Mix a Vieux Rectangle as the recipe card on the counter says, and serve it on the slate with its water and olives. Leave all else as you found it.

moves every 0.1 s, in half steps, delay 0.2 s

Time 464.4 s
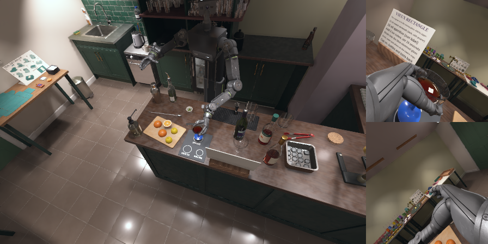C551 R419674522533510406406500467080t513477596i517601597m503602598r489602595l477596579e417716631 L499753427415535460458500591074t513505604i516412604m503424606r490425602l477424591e578736520

hold
hold
hold
hold
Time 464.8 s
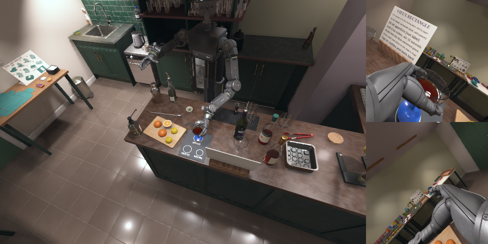C551 R419674522533510406406500467080t513477596i517601597m503602598r489602595l477596579e417716631 L499755427415535460458500591074t512505604i516412604m503424606r490425602l477424591e577737520

hold
L503496502
Lt500475502i500514503
hold
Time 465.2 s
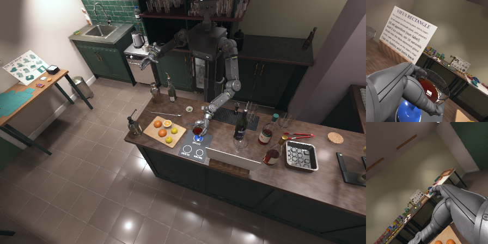C551 R419674522533510406406500467080t513477596i517601597m503602598r489602595l477596579e417716631 L499756427415536460457500591074t512505604i516412604m503424606r490425602l477424591e578737520

hold
L502498501
L502502501498500503500
L502506501496500505500e490504503
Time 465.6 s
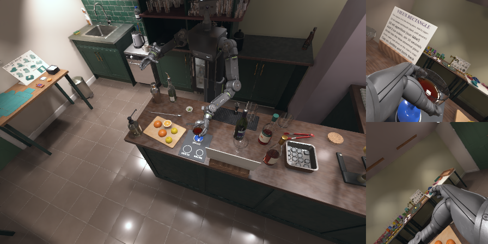C551 R419674522533510406406500467080t513477596i517601597m503602598r489602595l477596579e417716631 L499755427415536460457500591073t511505604i517414605m503424606r490425602l477424591e578737520

L503510502495500506500
L503512502495500506500
L503514502t503475502m501511499
L502512501
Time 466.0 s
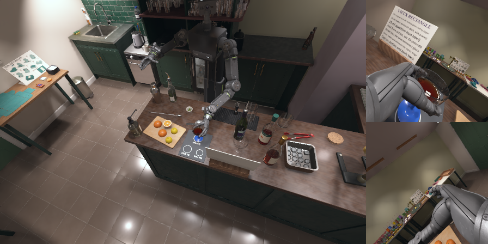C551 R419674522533510406406500467080t513477596i517601597m503602598r489602595l477596579e417716631 L499757426415533460457501591073t511505604i517414605m503424606r490425602l477424591e576738522

L502510501
L500510503
L500496503
hold
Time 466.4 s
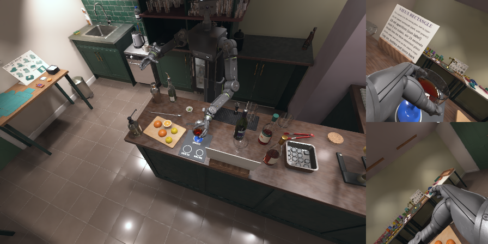C551 R419674523533510406406500467080t513477596i517601597m503602598r489602595l477596579e417716631 L499759426414531459457501591073t513505604i517414605m504424606r490425602l477424591e575739523

Lt498476502
L502496501
hold
hold
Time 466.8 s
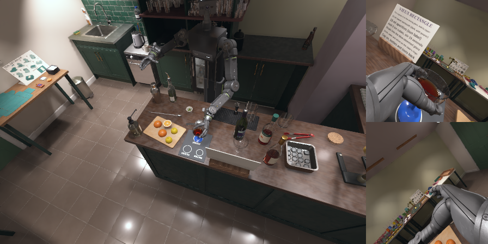C551 R419674522533510406406500467080t513477596i517601597m503602598r489602595l477596579e417716631 L499759426414531459457501590073t513505604i517414605m504424606r490425602l477424591e575739522

Lt500481502i500508502m500508499
L500498503499500502500t500494501i500503501m500503500
Lt500501500i500499500m500499500r500499500
Lr500498500l500499500
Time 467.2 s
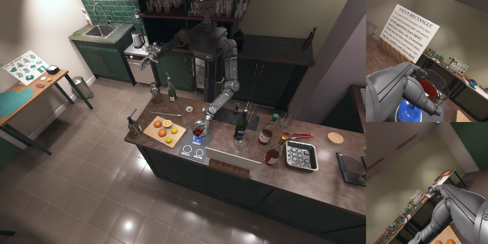C551 R419674523533510406406500467080t513477596i517601597m503602598r489602595l477596579e417716631 L499759426414531459457501590073t512505604i517414605m503424606r490425602l477424591e575739523

Lt501501500i500499500m500498500r500497500l500498499
Lt501500500m500497500r500497500l500497499
Lt501503500i500498499m500492500r500493500l500494497
Lt501509496i500493495m500484497r500484497l499486493
